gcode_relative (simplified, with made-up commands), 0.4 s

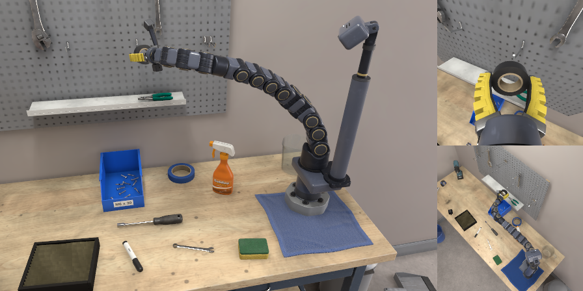R 568 -181 560, 35 -90 -26, -93 -36 1, 56. Camera 617 1021 972, -21 -82 -53, -97 23 3

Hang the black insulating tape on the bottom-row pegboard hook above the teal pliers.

G91 G1 X13.1 Y-38.9 Z2.5 A-2.5 B-0.7 C0.0 S46.4
